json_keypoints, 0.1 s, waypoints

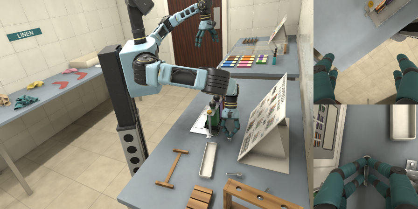R 429 -178 30, -13 -32 -94, -93 37 0, 0, tips 19 -6 130, 19 10 131, -19 10 131, -19 -10 131. L 438 288 401, 0 0 -100, -93 -36 0, 112, tips 19 66 131, 19 -67 131, -19 -66 131, -19 66 131. Base. Camera 153 -1004 686, -7 89 -46, 99 -1 -17
{"right": {"points": [444.7, -139.3, 142.9, 438.4, -181.7, 30.4, 419.8, -174.3, 30.4], "thumb": [18.7, -5.7, 130.5], "index": [18.6, 10.4, 130.6], "middle": [-18.6, 10.2, 131.2], "ring": [-18.6, -9.7, 131.1]}, "left": {"points": [437.6, 287.6, 521.3, 376.4, 264.4, 401.1, 499.4, 311.5, 401.5], "thumb": [18.6, 66.2, 131.1], "index": [18.6, -66.6, 130.6], "middle": [-18.6, -65.9, 130.7], "ring": [-18.6, 65.8, 131.0]}, "base": [0.0, 0.0, 0.000]}

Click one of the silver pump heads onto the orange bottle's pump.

{"right": {"points": [444.1, -140.7, 142.1, 438.2, -182.1, 29.1, 419.7, -174.6, 29.1], "thumb": [18.7, -0.2, 128.4], "index": [18.6, 1.3, 127.0], "middle": [-18.6, 0.5, 127.3], "ring": [-18.6, -0.5, 127.2]}, "left": {"points": [438.0, 286.8, 521.4, 377.0, 263.7, 401.2, 499.7, 310.7, 401.7], "thumb": [18.6, 66.2, 130.7], "index": [18.6, -66.5, 130.6], "middle": [-18.6, -65.8, 130.8], "ring": [-18.6, 65.1, 131.3]}, "base": [-0.1, 0.2, 0.000]}
